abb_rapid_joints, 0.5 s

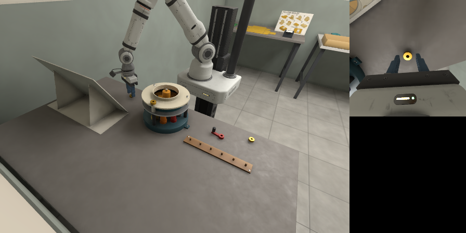R joints 35 33 121 0 26 -20, 423 -258 30, -1 0 -100, -26 -97 0, 44. Torso joints 485. Base. Camera 993 458 578, -64 -44 -63, -59 80 5
MoveAbsJ [35.4,33.2,120.8,-0.4,26.4,-20.2], vmax, fine, tool0;
g_MoveTo 43.6;
Set_torso [484.8];
Set_base [0.0,0.0,0.0];

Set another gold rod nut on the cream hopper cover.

MoveAbsJ [35.4,34.6,120.7,-0.4,25.1,-20.2], vmax, fine, tool0;
g_MoveTo 34.6;
